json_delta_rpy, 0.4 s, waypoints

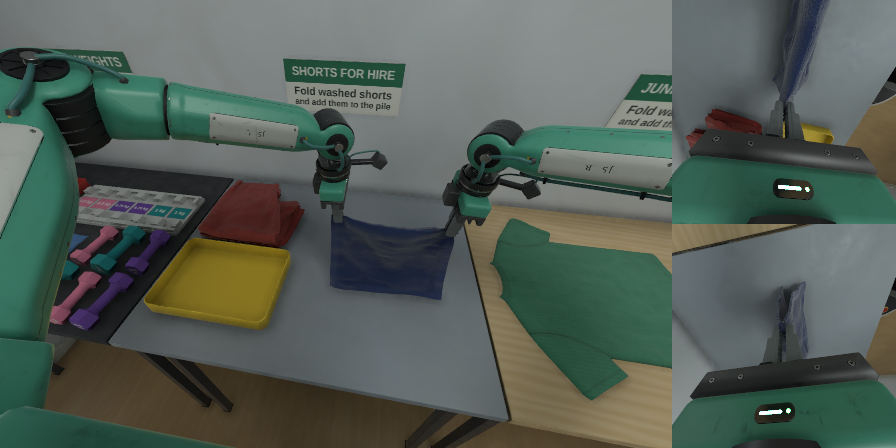R 610 -177 1024, 6 6 -100, -100 0 -6, 7. L 617 79 1024, 7 -6 -100, -100 -1 -7, 4. Base. Head 9 43. Camera 138 12 1453, 72 11 -69, 15 -99 0

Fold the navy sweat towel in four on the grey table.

{"right": {"position": {"x": 32.2, "y": -0.8, "z": 32.2}, "rotation": {"roll": -0.1, "pitch": -4.6, "yaw": -0.5}, "grip": 0.07}, "left": {"position": {"x": 31.7, "y": -0.4, "z": 31.8}, "rotation": {"roll": 0.3, "pitch": -4.8, "yaw": -0.1}, "grip": 0.01}, "base": {"forward": 0.0, "left": 0.1, "turn_left": 0.0}}
